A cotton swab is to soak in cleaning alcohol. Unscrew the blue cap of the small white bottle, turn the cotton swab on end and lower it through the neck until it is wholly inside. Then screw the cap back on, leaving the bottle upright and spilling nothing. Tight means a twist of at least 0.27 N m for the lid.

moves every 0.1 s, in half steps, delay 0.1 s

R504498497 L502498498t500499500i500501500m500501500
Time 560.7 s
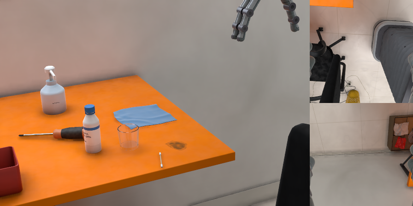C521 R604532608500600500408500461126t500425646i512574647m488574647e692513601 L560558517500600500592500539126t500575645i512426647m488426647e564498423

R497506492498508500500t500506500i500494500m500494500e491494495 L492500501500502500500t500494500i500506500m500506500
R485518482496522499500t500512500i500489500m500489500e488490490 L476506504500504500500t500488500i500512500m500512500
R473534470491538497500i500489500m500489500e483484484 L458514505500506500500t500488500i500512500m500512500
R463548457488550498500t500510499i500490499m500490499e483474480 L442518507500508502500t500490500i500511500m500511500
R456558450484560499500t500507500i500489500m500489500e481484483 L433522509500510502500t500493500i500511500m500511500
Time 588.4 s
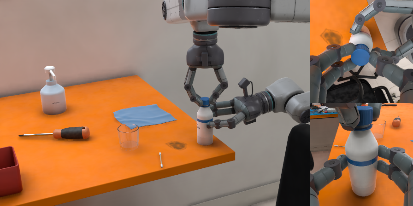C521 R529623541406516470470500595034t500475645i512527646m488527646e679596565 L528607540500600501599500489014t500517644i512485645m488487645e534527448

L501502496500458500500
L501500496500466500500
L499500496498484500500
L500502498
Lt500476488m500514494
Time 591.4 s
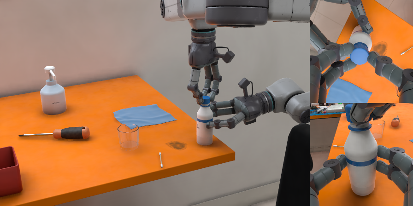C521 R529623541406516471471500596034t500474645i512526646m488526646e679597564 L527606541501600500452500412014t500516644i512482646m488487646e534526449

L503486495500436502500i500521491
L504488497500474500500
L502476500t500480490i500520492m500514494
L502464500t500485493i500516494m500510496
L502456498
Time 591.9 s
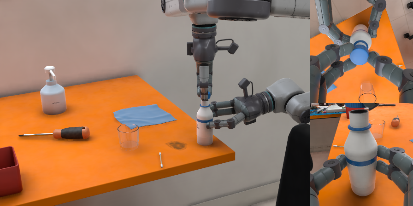C521 R529623541406516471471500596034t500474645i512526646m488526646e679597564 L527601540500600500489500401014t500516644i512482646m488487646e534523448

L502454498
L502458500t500484493
L502466500
L502478498
L502490498
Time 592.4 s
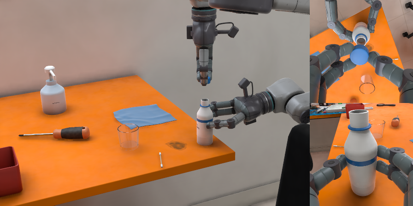C521 R529623541406516471471500596034t500474645i512526646m488526646e679597564 L527591540500600500489500401014t500516644i512482646m488486646e535520447

hold
hold
L484504488500512500500
L464512475500526500500
L441518461500538500500
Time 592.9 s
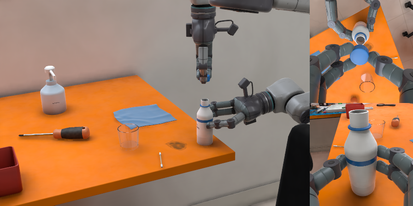C521 R529623541406516471471500596034t500474645i512526646m488526646e679597564 L524592539500600500483500401014t500516644i512482646m488486646e536518446

L426522453500546500500
L415526447500554500500t500483492i500517493
L412530443500558500500t500481491i500519492m500513495
L412532443500558500500t500478489i500521491m500515494
L412534443500556502500t500477488i500522490m500516493
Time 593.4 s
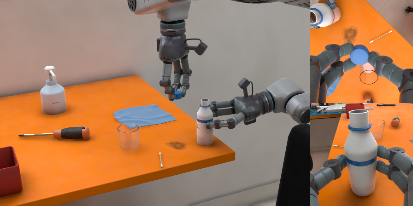C521 R529623541406516471471500596034t500474645i512526646m488526646e679597564 L503600526501600500441500419014t500516644i512483646m488486646e539515443

L421544450500552502500
L428558453500548502500
L439572459500542500500
L448582466500536500500
L459582472500528502500
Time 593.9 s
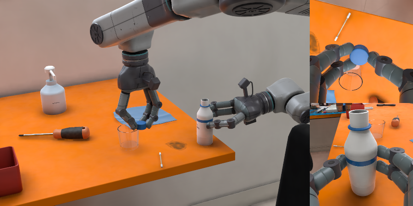C521 R529623541406516471471500596034t500474645i512526646m488526646e679597564 L483615514501600500413501451014t500515644i512483646m488486646e536523445

L468580477500522502500
L479564485500514502500
L491548491498508502500
L497530496t500480491i500520491m500514494
L500516500t500485494i500516493m500510496
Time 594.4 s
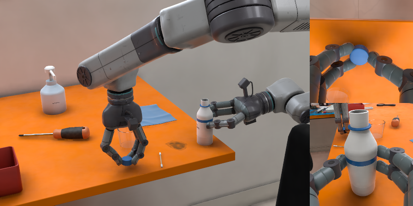C521 R529623541406516471471500596034t500474645i512526646m488526646e679598564 L477634509501600499406500465014t500515644i512483646m488486646e533532448

L502504500
Lt500483493i500517493m500511496
Lt500480491i500519492m500512495
Lt500478489i500520491m500514494
Lt500482492i500516494m500512496
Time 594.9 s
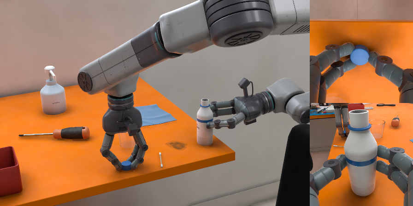C521 R529623541406516471471500596034t500474645i512526646m488526646e679597564 L476635510500600499406500465014t500516644i512483646m488487646e533533448

Lt500494498i500506498m500504499
Lt500501500i500499500m500499500
Lt500502500m500498500
Lt500502500i500498500m500498500
Lt500502500i500497500m500497500
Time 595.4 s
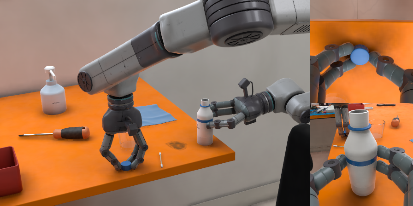C521 R529623541406516471471500596034t500474645i512526646m488526646e679597564 L476635510500600499406500465017t500518645i512482646m488486646e533533448

Lt500506500i500493500m500491500
Lt500510501i500490501m500487501
Lt500511501i500489501m500486501
Lt500510501i500490501m500488501
L504500499t500508501i500492501m500490501
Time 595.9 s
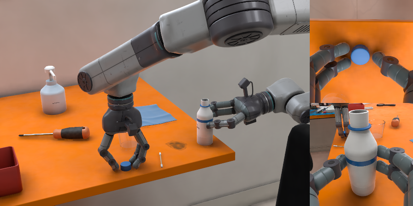C521 R529623541406516471471500596034t500474645i512526646m488526646e679597564 L476635510500600499406500465035t500527645i512474646m488475646e533533448

L504490499t500503501i500498501m500496501
L504476499t500494499i500504500m500503500
L502454500t500482496i500513498m500514498
L502440500t500474491i500520495m500521495
L504438499t500501501i500499501m500499501
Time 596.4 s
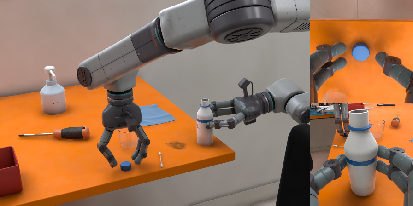C521 R529623541406516471471500596034t500474645i512526646m488526646e679598564 L476629510500600499406500465026t500521643i512477645m488477645e534528447

L504448499t500511503i500494502m500493502e506492489
L502468500t500515505i500490503e503502493
hold
L502496498
hold
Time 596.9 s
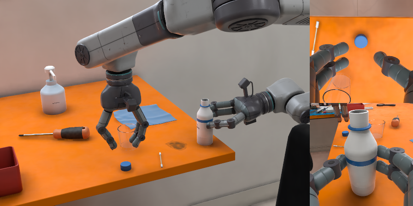C521 R529623541406516471471500596034t500474645i512526646m488526646e679598564 L476620510500600499406500465034t500526645i512475647m488475646e535526445

Lt500501500
Lt500508502i500493502m500493502
Lt500519504i500478503m500477504
Lt500537503i500462502m500467503
Lt500540498i500461498m500460498
Lt500530496i500475497m500471496
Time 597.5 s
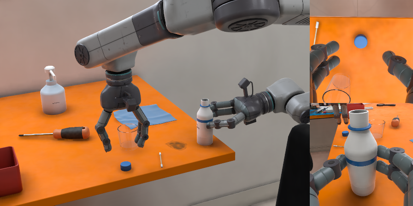C521 R529623541406516471471500596034t500474645i512526646m488526646e679598564 L476620509500600499406500465073t500545650i512455650m488455651e535526445

Li500485496
Lt500506498i500493498
hold
Lt500497500i500503500m500502500
L506496501502502500500t500491500i500509500m500508500
